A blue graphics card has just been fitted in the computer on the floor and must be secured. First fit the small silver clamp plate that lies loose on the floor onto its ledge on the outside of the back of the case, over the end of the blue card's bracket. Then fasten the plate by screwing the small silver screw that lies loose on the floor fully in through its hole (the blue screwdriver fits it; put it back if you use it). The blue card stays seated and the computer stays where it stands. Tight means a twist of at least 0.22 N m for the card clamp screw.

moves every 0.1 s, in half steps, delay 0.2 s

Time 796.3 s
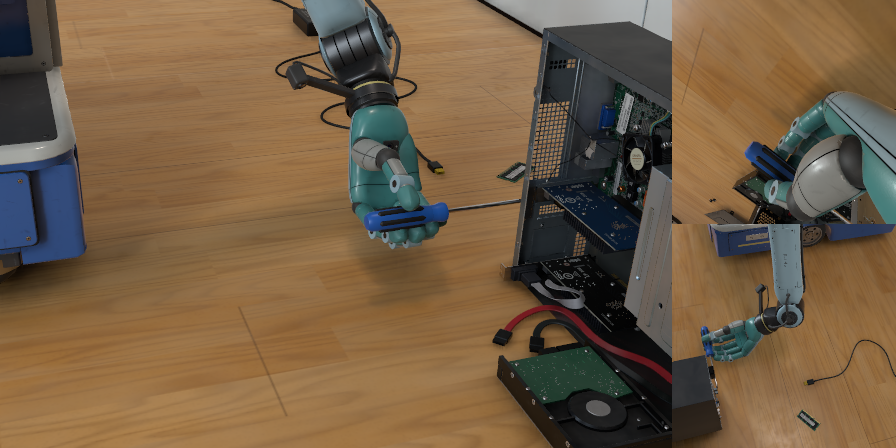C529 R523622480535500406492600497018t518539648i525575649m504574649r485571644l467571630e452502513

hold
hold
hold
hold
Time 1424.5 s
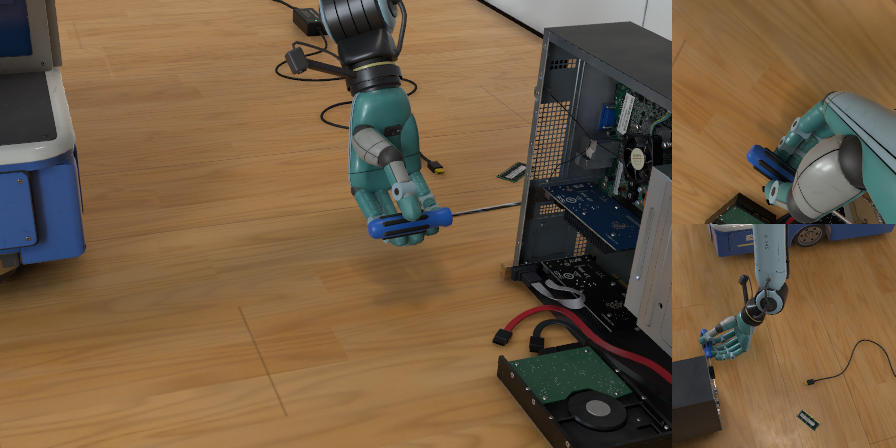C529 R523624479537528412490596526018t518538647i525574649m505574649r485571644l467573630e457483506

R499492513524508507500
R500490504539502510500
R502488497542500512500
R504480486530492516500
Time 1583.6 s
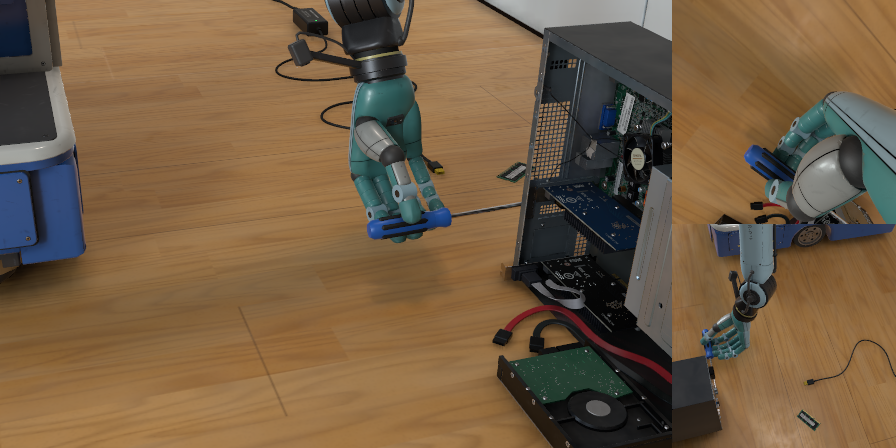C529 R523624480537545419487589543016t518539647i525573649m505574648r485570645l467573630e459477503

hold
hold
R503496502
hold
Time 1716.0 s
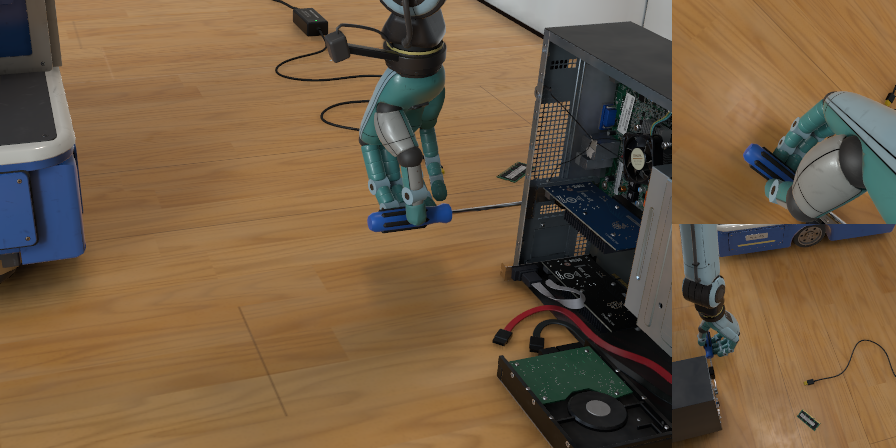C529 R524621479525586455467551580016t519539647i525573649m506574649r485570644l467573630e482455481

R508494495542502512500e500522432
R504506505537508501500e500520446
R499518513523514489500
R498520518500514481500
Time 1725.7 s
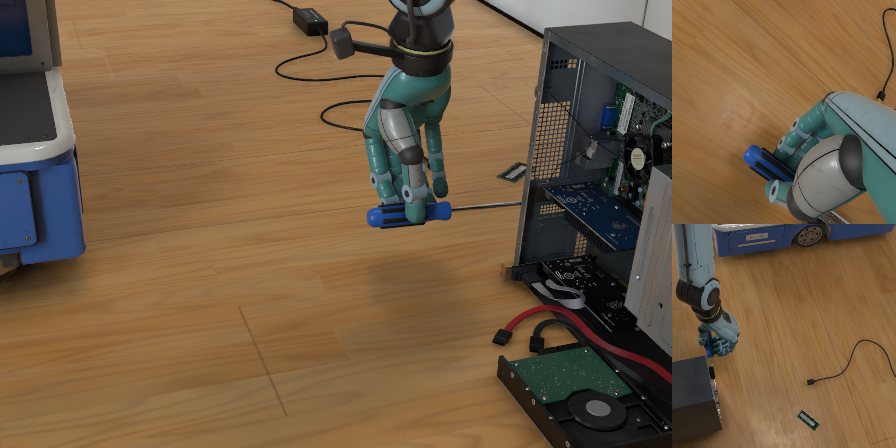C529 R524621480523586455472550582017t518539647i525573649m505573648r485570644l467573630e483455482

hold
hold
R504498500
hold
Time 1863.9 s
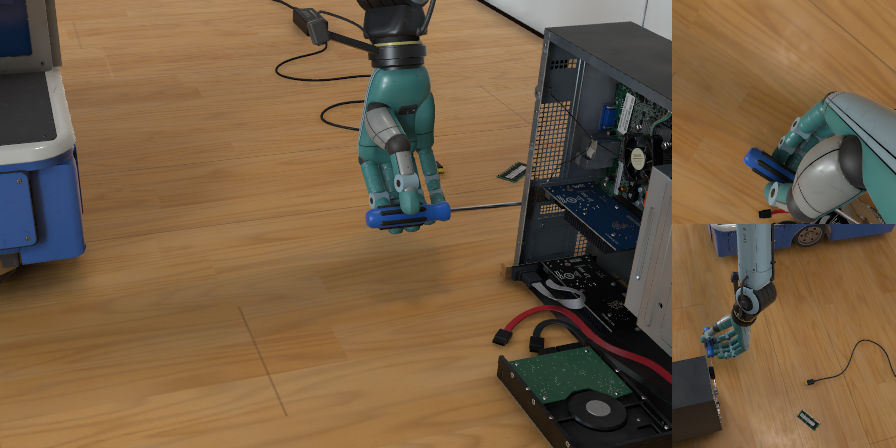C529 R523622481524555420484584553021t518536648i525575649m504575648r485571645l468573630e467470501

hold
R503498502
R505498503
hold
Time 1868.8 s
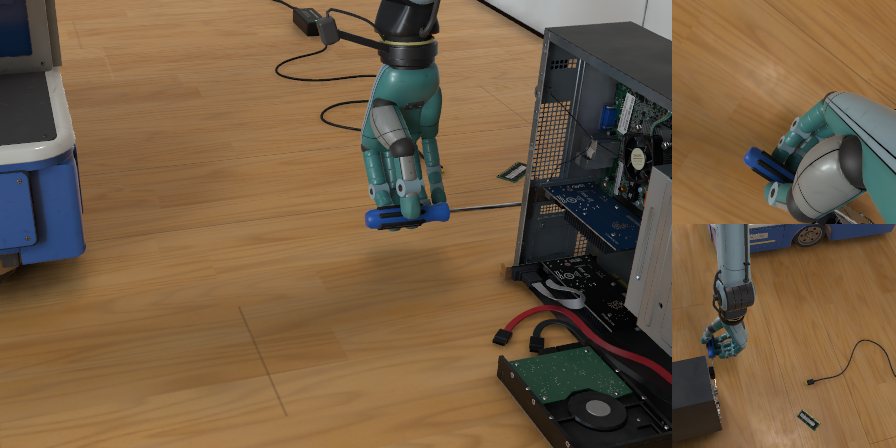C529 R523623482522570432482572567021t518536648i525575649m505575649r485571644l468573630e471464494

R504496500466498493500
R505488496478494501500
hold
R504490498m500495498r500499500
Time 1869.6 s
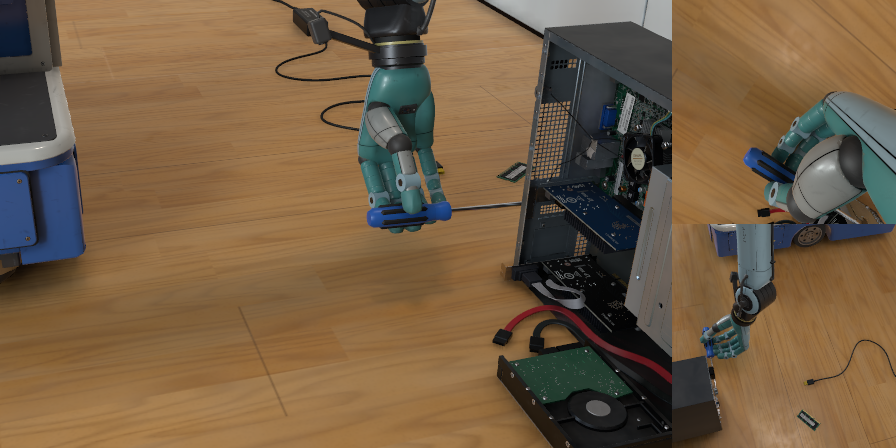C529 R523621481525555420482584552021t518536648i525575649m505576649r485572645l468573630e467470500

hold
R505500491499494497500
R507500485502490497500
R506500483513490501500
R505496489526492507500
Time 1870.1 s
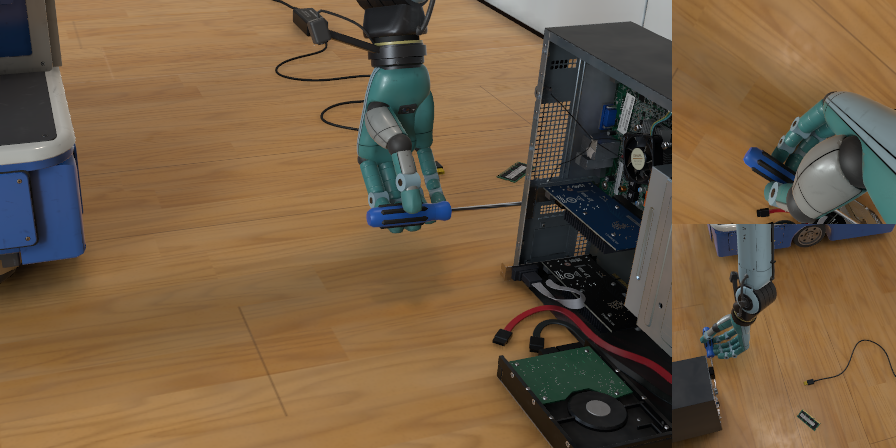C529 R523622481527555421482584551021t518536648i525575649m505576649r485572645l468573630e466469500

R505492491537496513500
R506490494538500514500
R504486509529510513500
R502486523515520509500
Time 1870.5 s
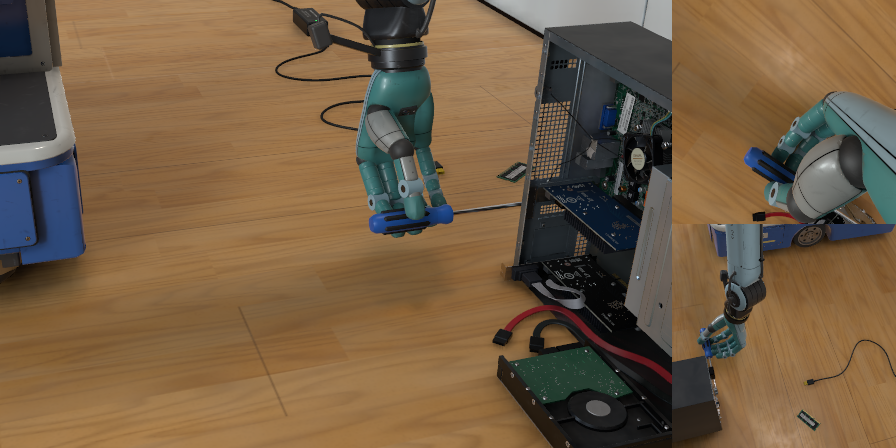C529 R523622479528565429477576561021t518536648i525575649m504576649r485571645l468573630e472463494

R499490528495520504500
R501498522478514498500
R501502514465506492500
R502506508460500489500
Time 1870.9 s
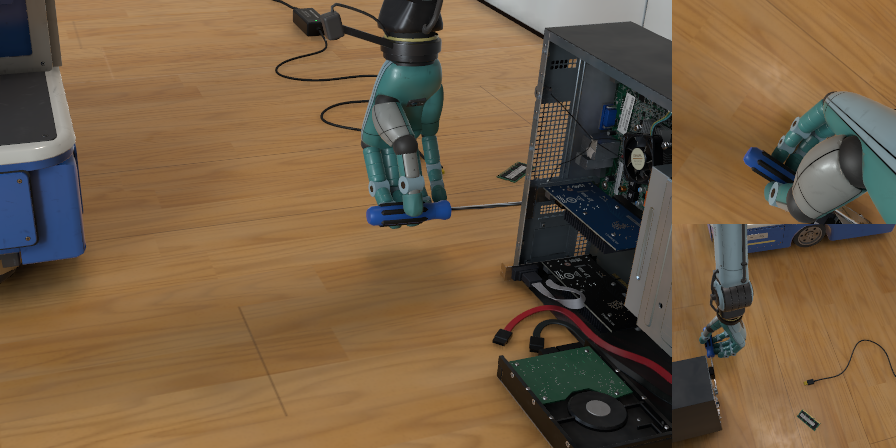C529 R523621482519571432478570568021t518536648i525575649m504576649r485572645l468573630e473462495

R504506490469490486500
R506508478484480488500
R506504475506480494500
R506500483524484503500
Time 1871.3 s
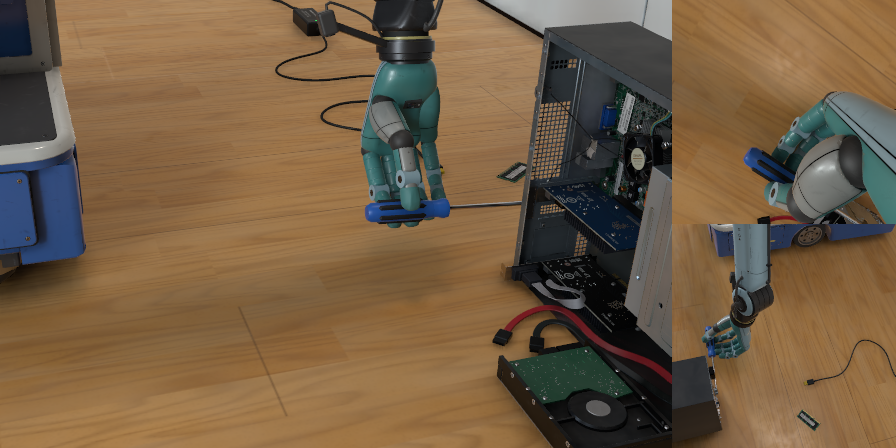C529 R523621482522557421482582554021t517536648i525575649m504576649r485572645l468573630e469468500

R505494489536492510500
R505490491538498514500
R506482499527504517500
R506478506513508517500
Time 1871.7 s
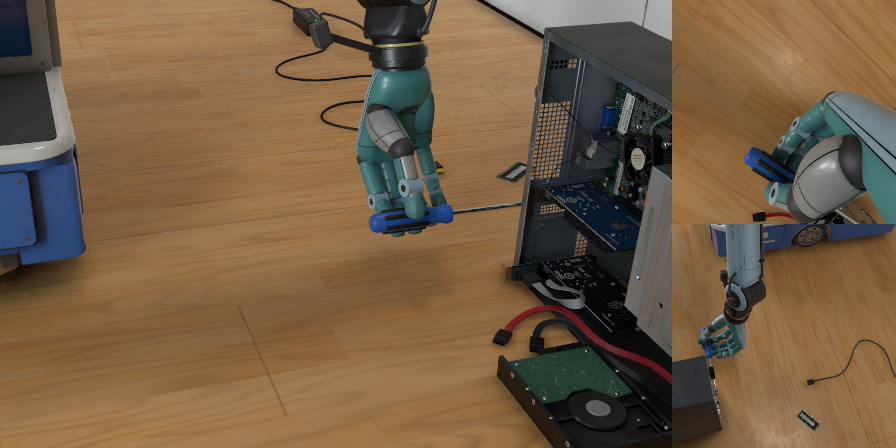C529 R523622479527565429476576561021t517537648i525575649m504576649r485572645l468573630e473462494

R503482511491506511500
R503492511476504501500
R501500510465500492500
R500506507461500488500
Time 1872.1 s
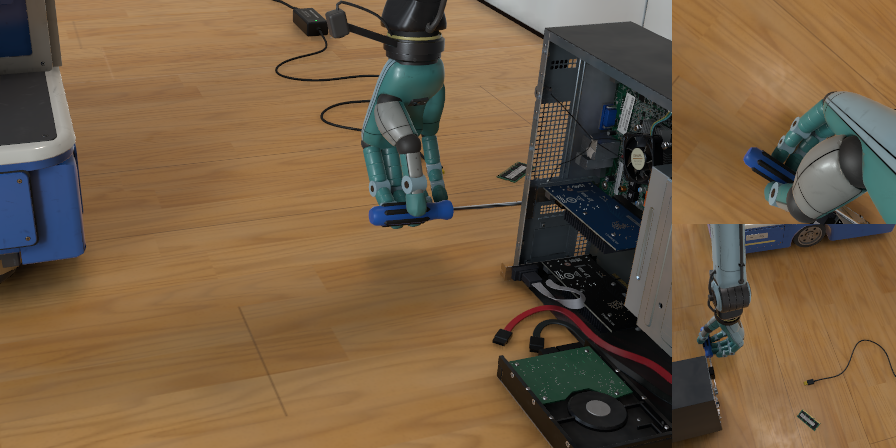C529 R523619480520571433473570566021t517537648i525575649m504576649r485572645l468573630e476461494

R500510507470500484500
R500514507483502482500
R500512507
hold
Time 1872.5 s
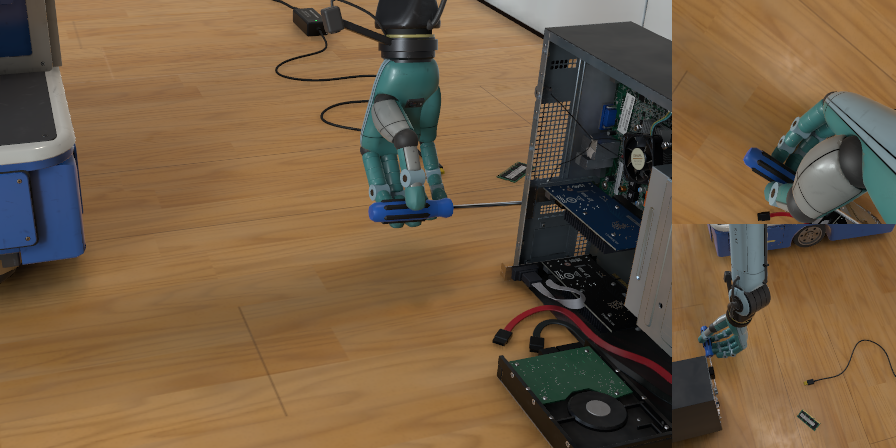C529 R523620480524557421478582552021t517536648i525575649m504576649r485572645l468573630e472466501

hold
hold
hold
R504498493501494498500
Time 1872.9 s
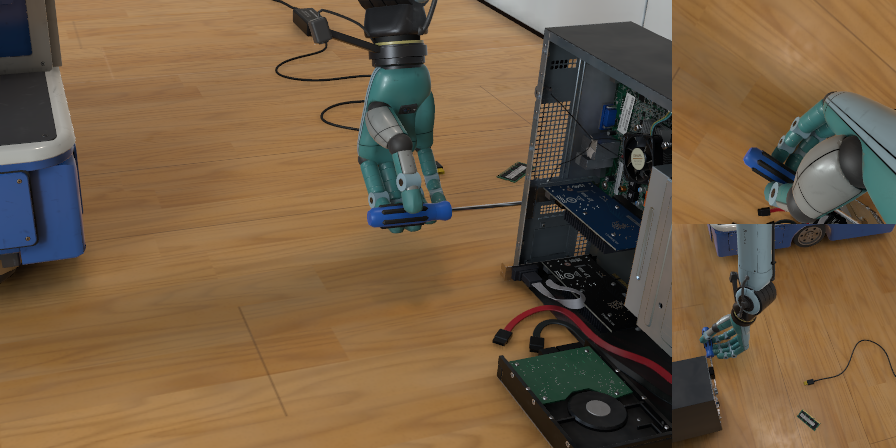C529 R523621481526554420482584551021t517537648i525575649m504576649r485572645l468573630e470468501

R507498485503490499500t499519494m501494497
R505496484514490504500
R506494487525492509500
R505492491537496513500
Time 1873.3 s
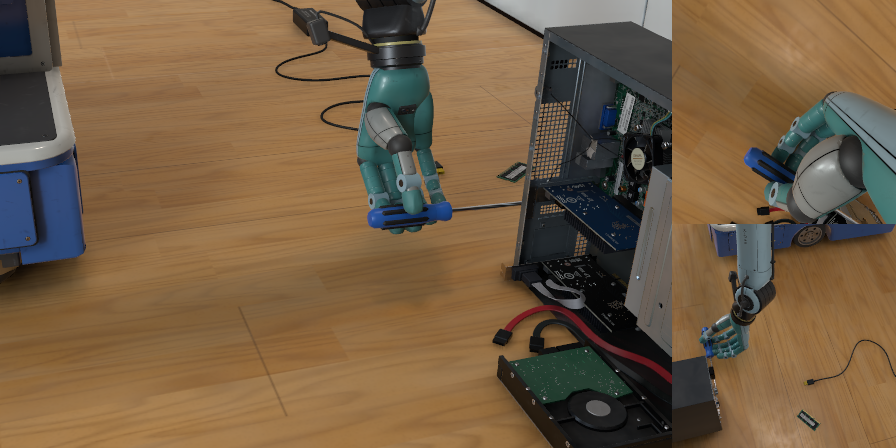C529 R523621480528555421481584551021t518536648i525575649m505576649r485572645l468573630e471466500

R506490494539500512500
R504490509531512510500
R500492523516522508500
R498496527494522501500
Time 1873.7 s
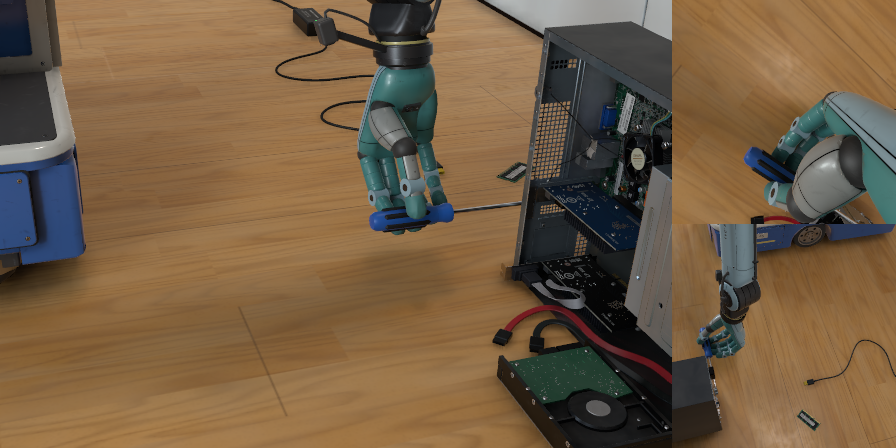C529 R524621479526569432475572564021t518536648i525575649m505575648r485572645l468573630e476460493

R498500522476514497500
R501504514463506491500
R500506507460500489500
R504506490470488488500
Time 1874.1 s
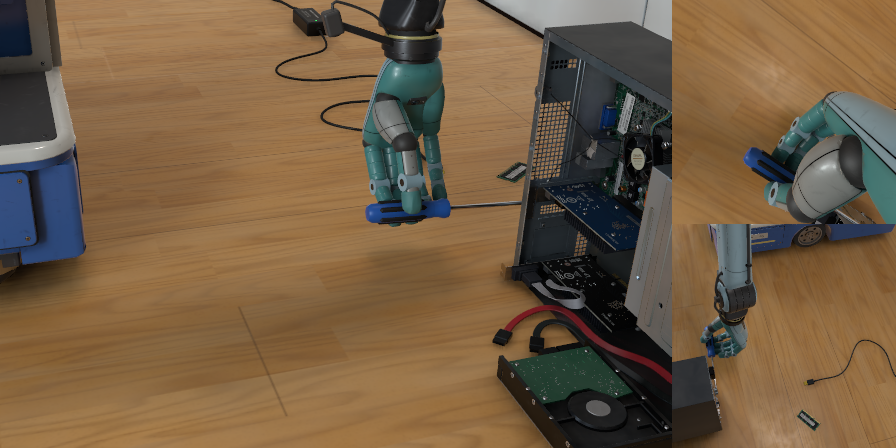C529 R523621482518568429480573565021t518536648i525575649m505575648r485572645l468573630e475462497

R506504475485478491500
R506500475507478497500
R504496482523486505500
R505494489535494512500
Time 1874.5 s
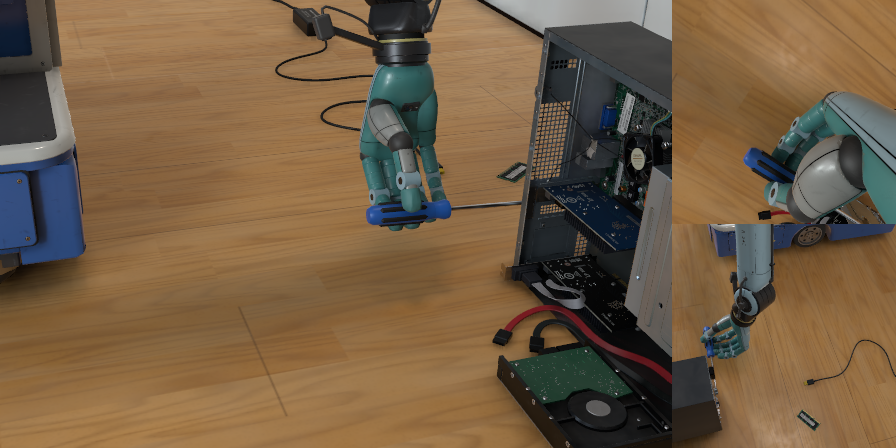C529 R523621480526556421481583552021t518536648i526575649m505576648r485572645l468573630e472466500

R506490494538500514500
R506484501528504515500
R504480509514510516500
R503484511492508509500
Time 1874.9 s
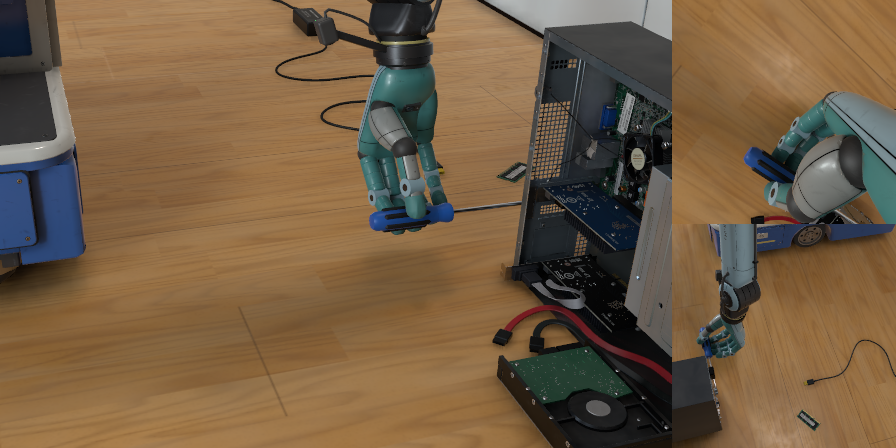C529 R524621479525569432474572564021t518536648i525575649m505575648r485572645l468573630e478459493

R500492512476506501500
R501500510464502494500
R500506507461500488500
R500512507470500484500
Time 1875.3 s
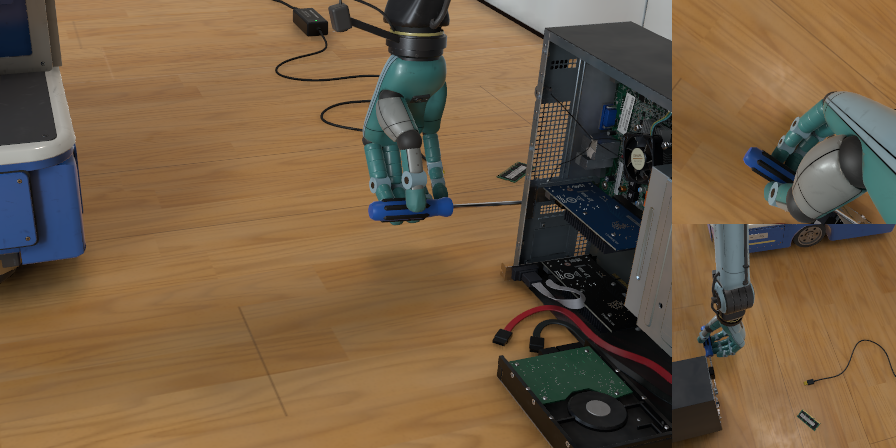C529 R523619480520568429474573563021t518536648i526575649m505575648r485572645l468573630e477461496

R499516506483500482500
R500512504494500487500
Rt499519494i499487496m500495498r500498499
R502502504500500496500
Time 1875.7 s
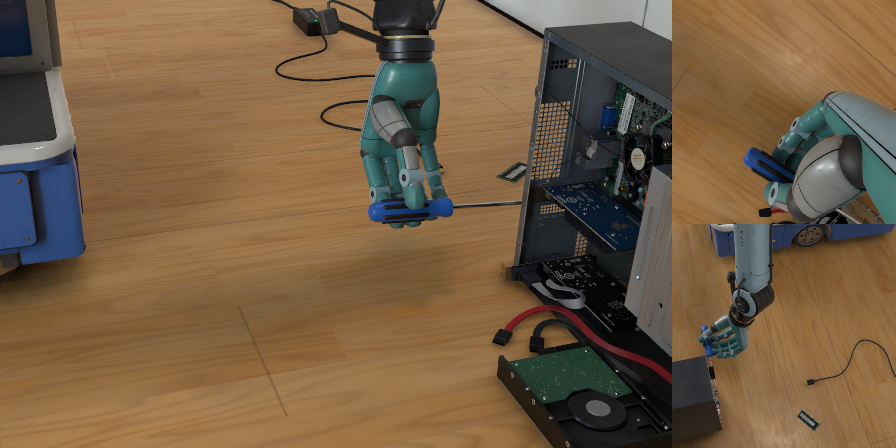C529 R523620480524555420480583551021t518536648i526575649m505575648r485572645l468573630e474466502

hold
hold
hold
R502500508500506500500
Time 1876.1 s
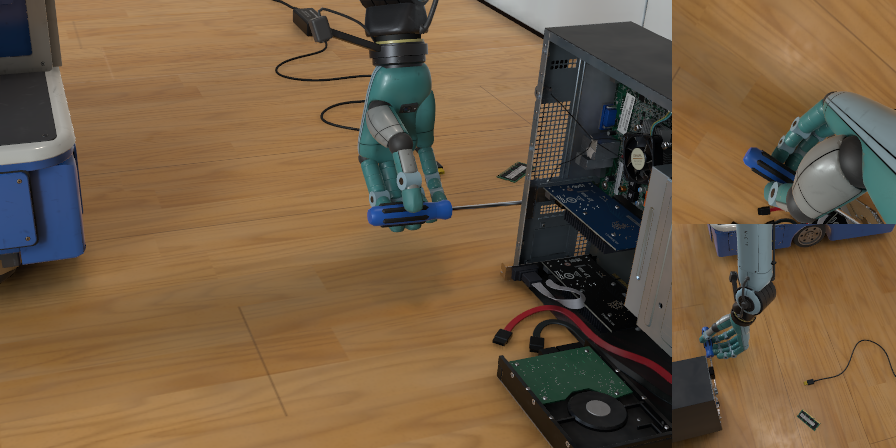C529 R523621481525554420482584551021t518536648i525575649m505576648r485572644l468573630e473466502

R501500514503510499500
R499498513512510503500
R500496507526508507500
R503492499537504509500
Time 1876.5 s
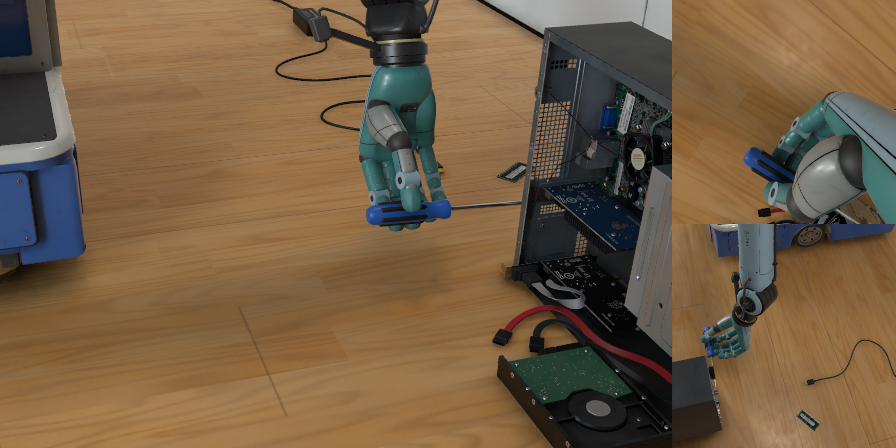C529 R523621482523556420484583553021t518536648i525575649m505576648r485572644l468573630e473466502

R504492493541500509500
R504500486534494502500
R504508482519490495500
R502512485499490490500
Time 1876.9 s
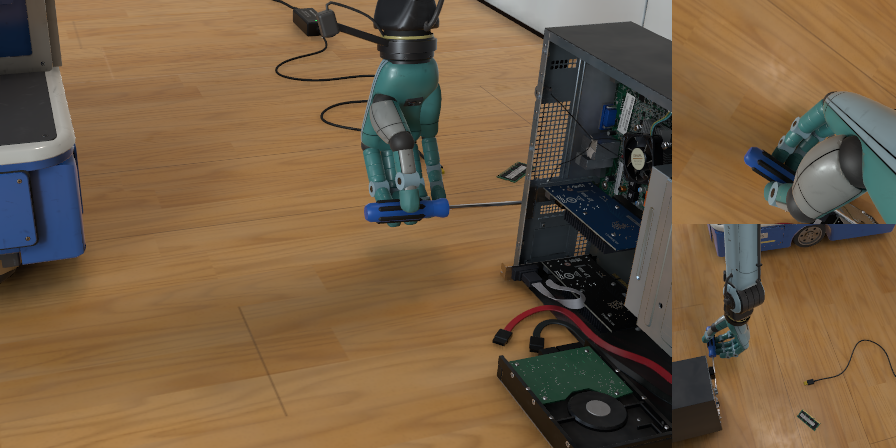C529 R523621483519570432480571568021t518536648i525575649m505575648r485571644l468573630e478460495

R502512492481494488500
R502510501468498487500
R501506506462500486500
R501498506468500492500
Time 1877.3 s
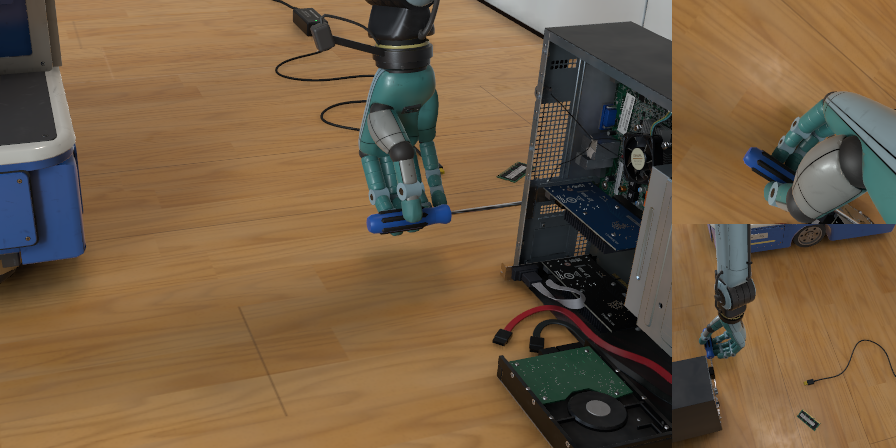C529 R523623480525566430481575564021t518536648i525575649m505575648r485571644l468573630e476462495

R502488504476500501500
R502484504
R502488504
hold
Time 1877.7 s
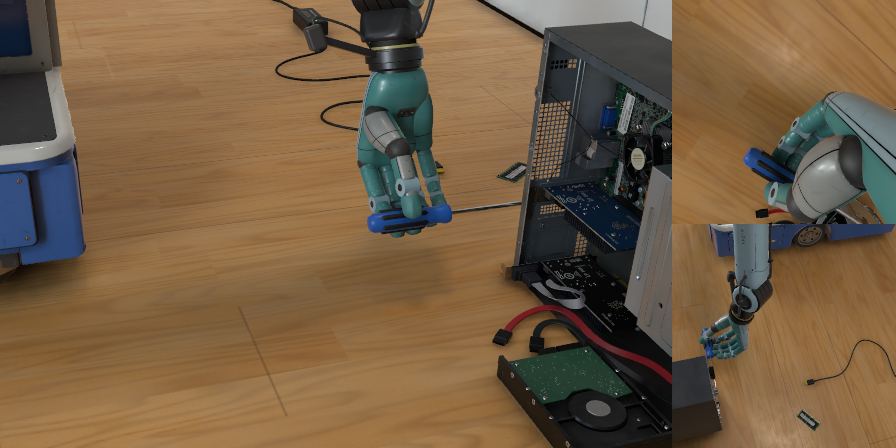C529 R523622480527555421483583552021t518536648i525575649m505576648r485572644l468573630e473466501

hold
hold
R504506498500500496500
R503514495505498491500
R501512494517496496500
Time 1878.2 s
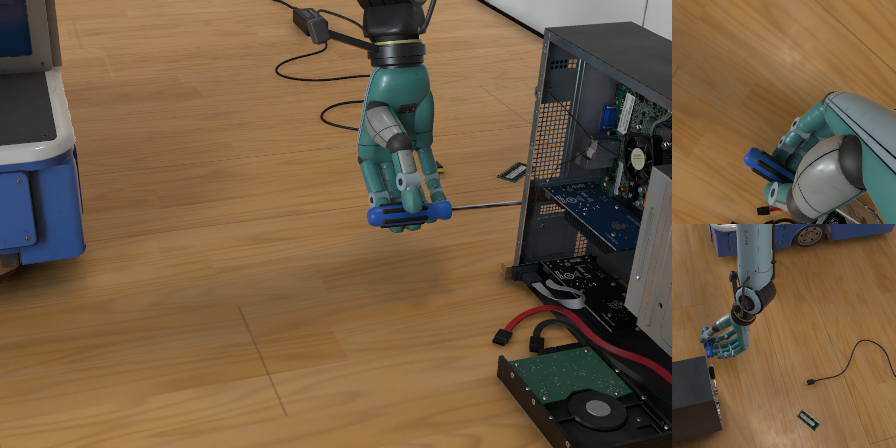C529 R523621481526554420482584551021t518536648i525575649m505576648r485572644l468573630e473466502

R501504494528496503500
R503496495537498509500
R504492493539500512500
R506480499527504517500
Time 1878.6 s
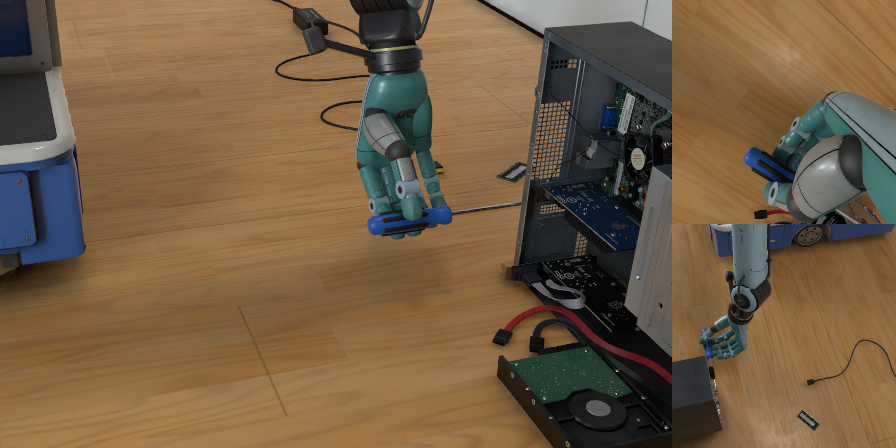C529 R523623480528561426482579558021t518536648i525575649m505575648r485571644l468573630e475463497

R505470503511506523500
R504472509491506518500
R501484510476504509500
R501496510464502497500
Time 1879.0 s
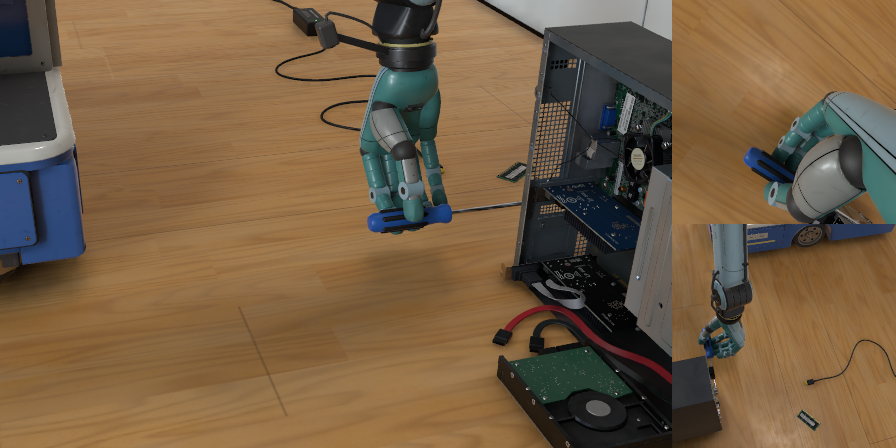C529 R523621480521572434476570568021t518536648i525575649m505575648r485571644l468573630e479459493

R500504507460500489500
R500516500470496479500t499520494m500496499r501499500
R500528496486494473500
R500524493507492481500
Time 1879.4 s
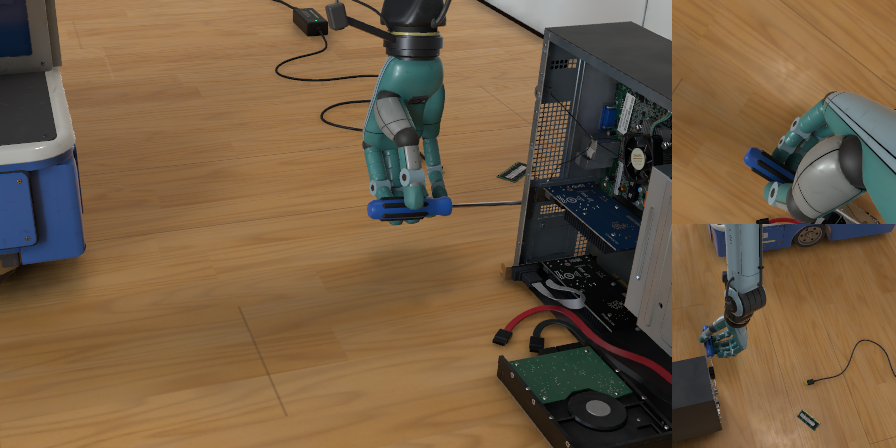C529 R523620481520560422477580556021t518536648i525575649m505575648r485571644l468573630e476464501

R500514496525494494500
R500500496535496505500
R503494495539498510500
R505488491532496513500
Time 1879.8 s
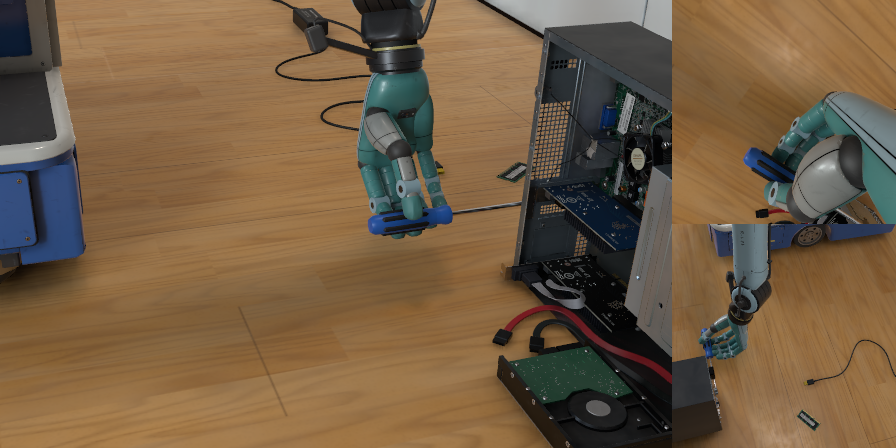C529 R523623480528560425482580557021t518537648i525575649m505576649r486572645l468573630e476463498

R507480488518494516500
R506480490501492514500
R503486495482494506500
R502496501469498497500
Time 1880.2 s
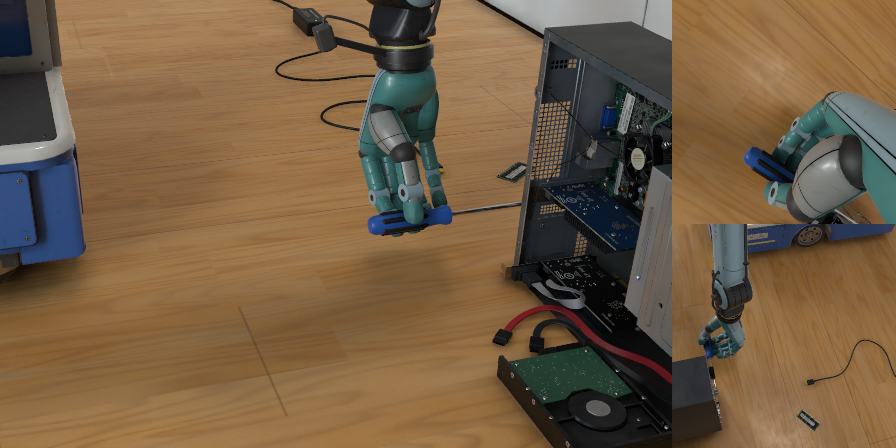C529 R524622479525572435476569568021t518537648i525575649m505576649r486572645l468573630e480458492

R500502504460500489500
R499506509463502487500e482536559
R499506516475508487500
R498504518487510490500
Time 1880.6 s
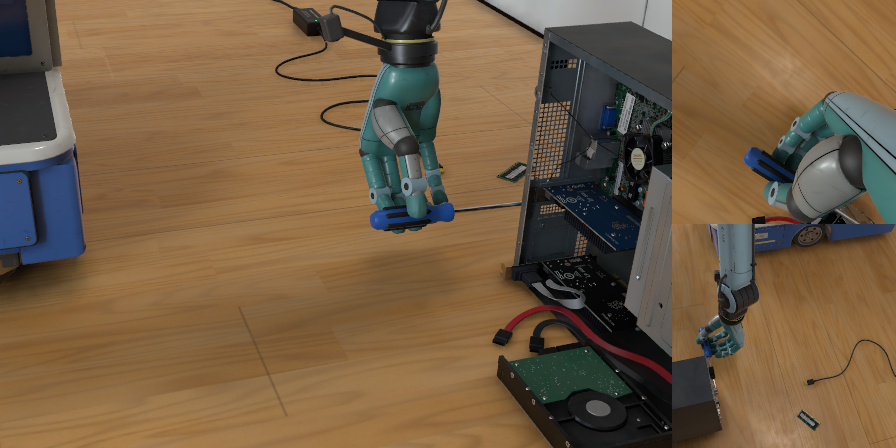C529 R524621479526562426475579557021t518537648i525575649m505576649r486572645l468573630e478462499

R499502513
hold
hold
hold
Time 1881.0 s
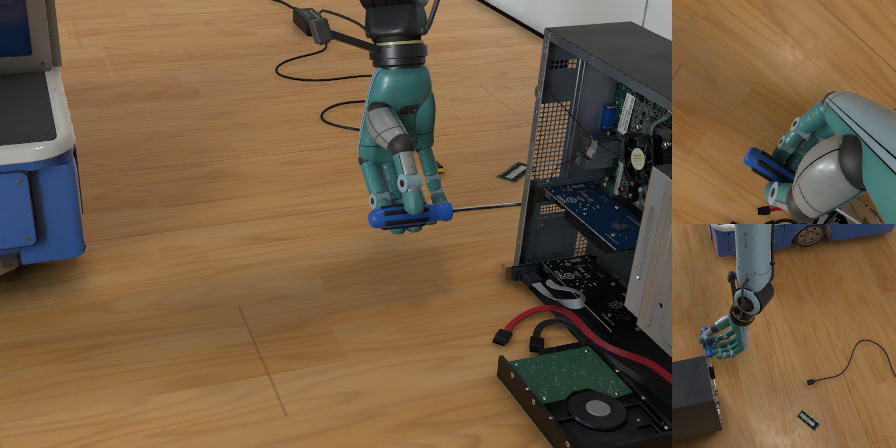C529 R523621480526555420482584551021t518537648i525575649m505576649r486572645l468573630e477464503

hold
R499502509500506500500
R498504515499510497500
R499506516489510495500
R500506512479508492500
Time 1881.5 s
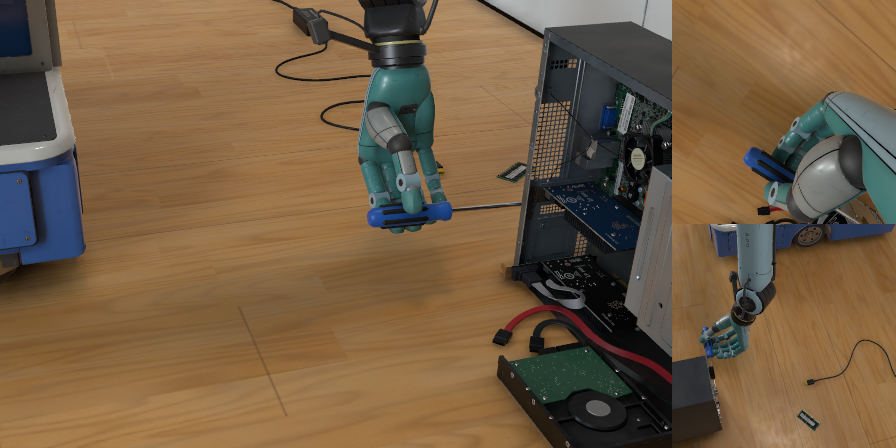C529 R523621481525554420483584552021t518537648i525575649m505576649r486572645l468573630e477465503

R500506507469504490500
R500504504466500491500
R502500489473488495500
R505494477485480502500
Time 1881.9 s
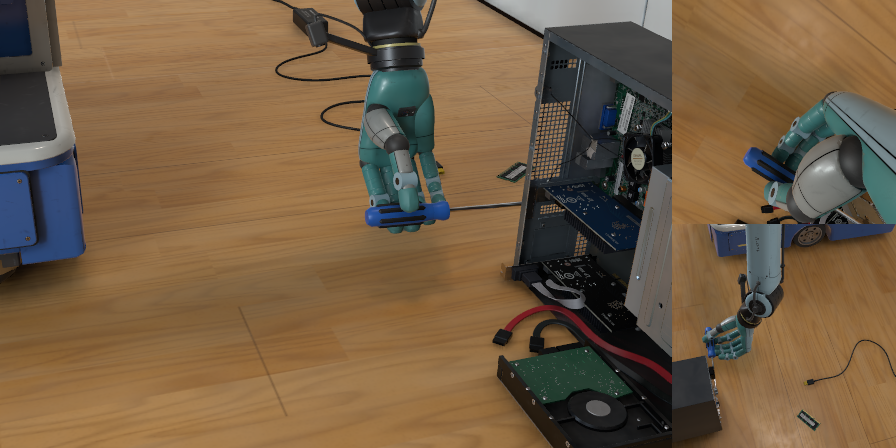C529 R523622482523545414488589543021t518537648i525575649m505576649r486572645l468573630e473471508

R504490474503480507500
R505488480521486511500
R505488489534494514500
R503490495538500514500
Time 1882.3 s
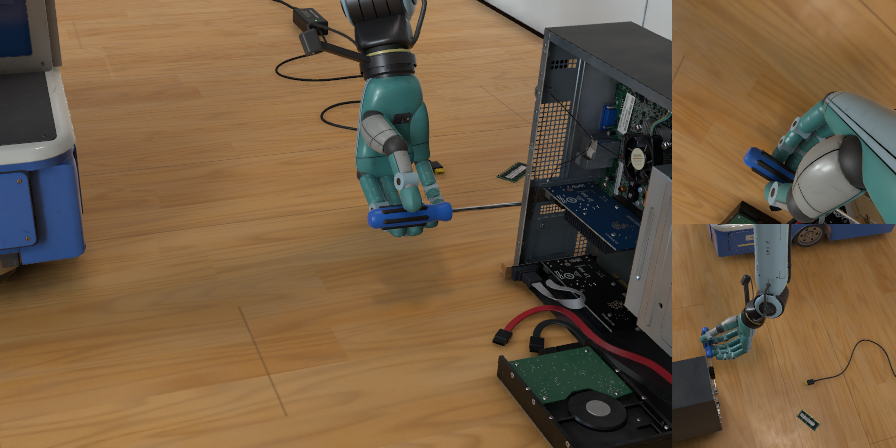C529 R523621480530539413485592536021t518537648i525575649m505576649r486572645l468573630e474470507

R501496510531512507500
R497502524519520500500
R496506526497520493500
R497508520479514492500
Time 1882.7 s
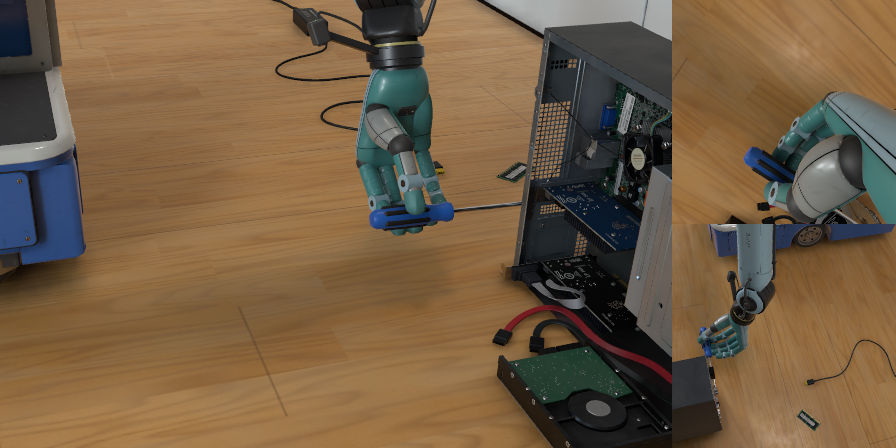C529 R523621480527555421480583552021t518537648i525575649m505576649r486572645l468573630e477464502

R499508513464506490500
R500508507460502489500
R501504498468496492500
R502498489480490497500
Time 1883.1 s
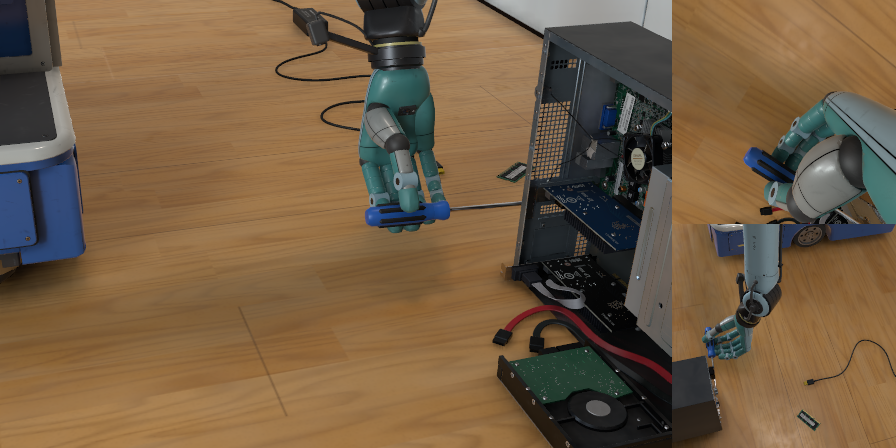C529 R523622482523546415487589545021t518537648i525575649m505576649r486572645l468573630e474471508

hold
hold
hold
hold
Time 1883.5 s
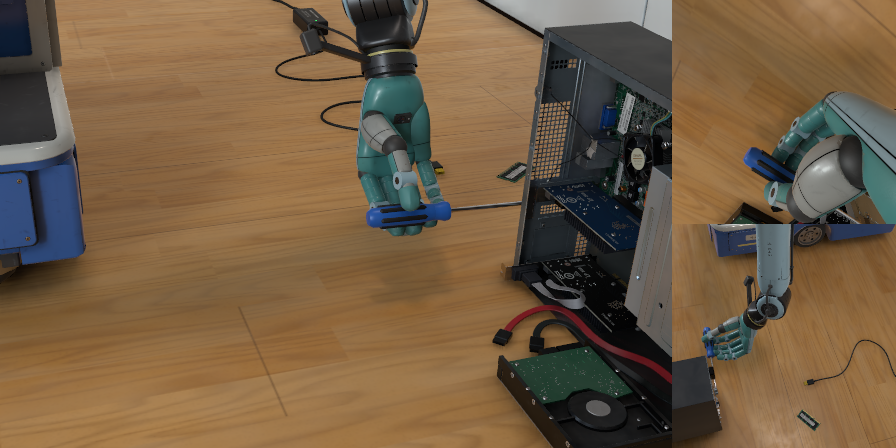C529 R523622481527536411488593534021t518537648i525575649m505576649r486572645l468573630e472473510

R501490498497498505500
R504484498498498511500
R504482498509498515500
R502484497523500516500
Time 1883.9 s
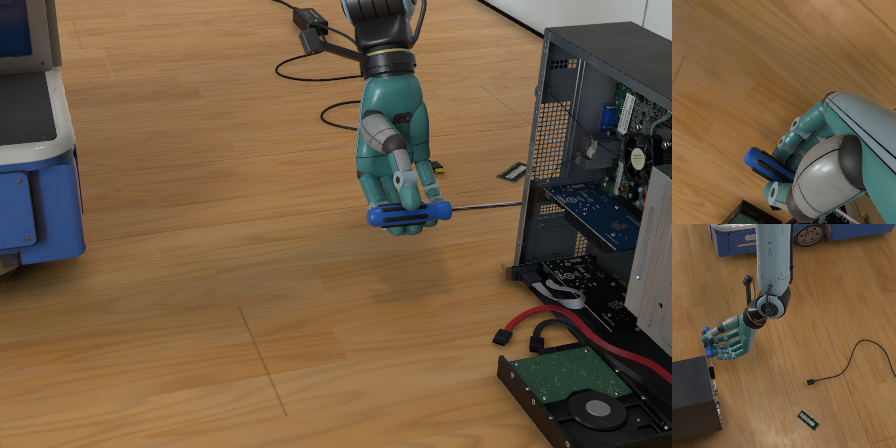C529 R523621481528536411486593533021t518537648i525575649m505576649r486572645l468573630e472473510

R503486495535502515500
R503490495539502512500
R503500488533498504500
R503510483519492495500
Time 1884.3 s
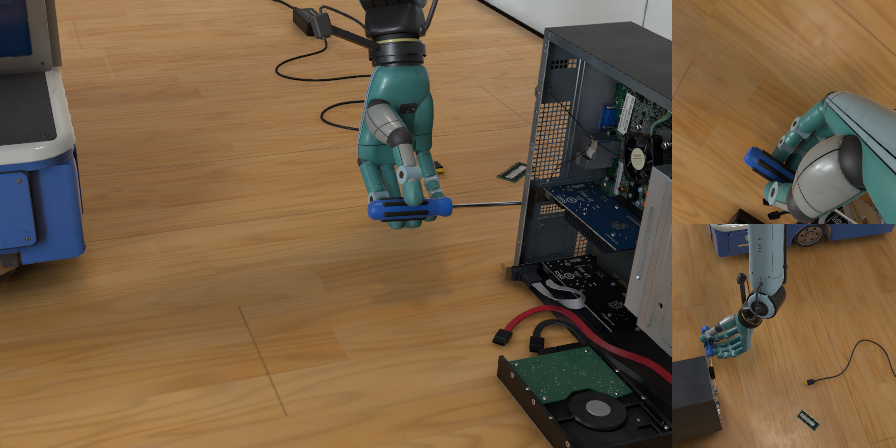C529 R523620481525550417479586546021t518537648i525575649m505576649r486572645l468573630e476466505

R501514487500492488500
R500514496481494486500
R499510502467496485500
R499508506462500486500
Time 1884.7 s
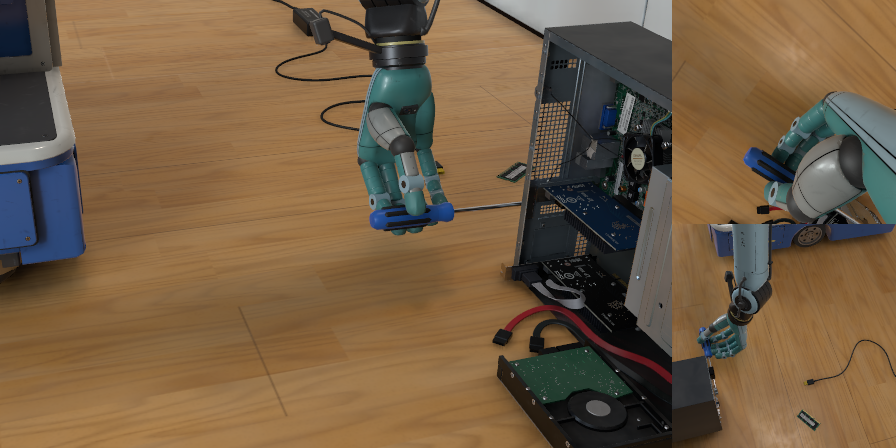C529 R524621479529553420480585549021t518537648i525575649m505576649r486572645l468573630e477465502

R500504512470504488500
R498500518481510493500
R499498516490510496500
hold
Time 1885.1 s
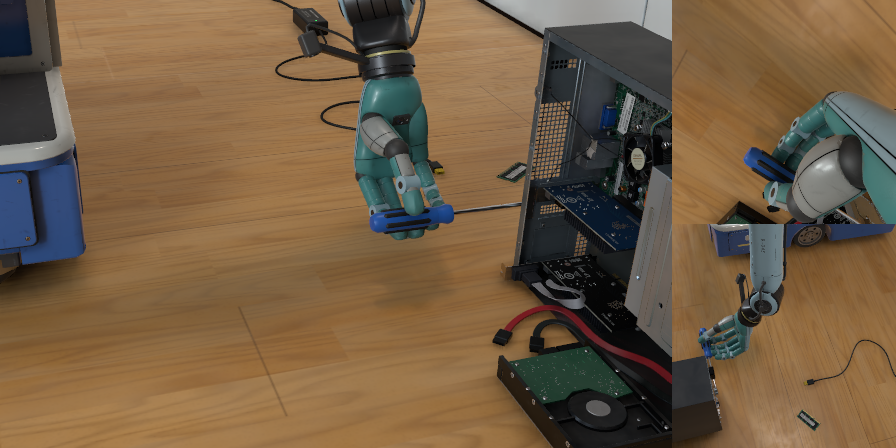C529 R523622480531537413486593535021t518537648i525575649m505576649r486572645l468573630e472472508

hold
hold
hold
R503504495500496496500
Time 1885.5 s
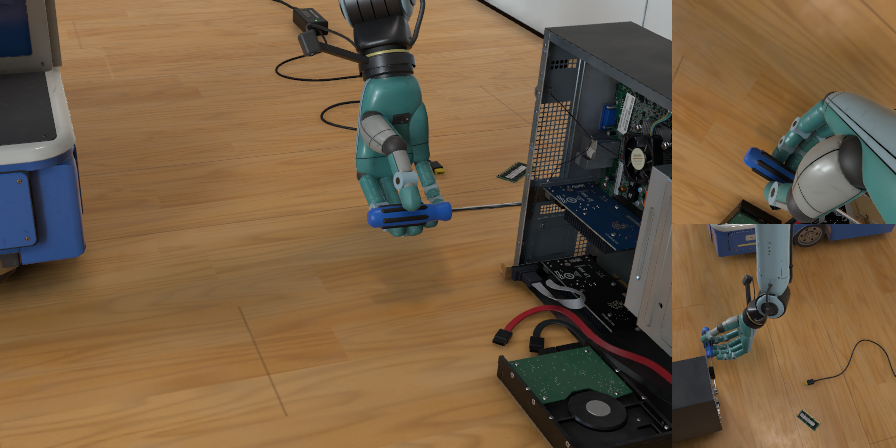C529 R523622481528536411488593534021t518537648i525575649m505576649r486572645l468573630e472474510

R504508490504494493500
R502506489515492498500
R504498490527494505500
R502492492536496510500t500519494i499486495r499499500
R503488495538500514500
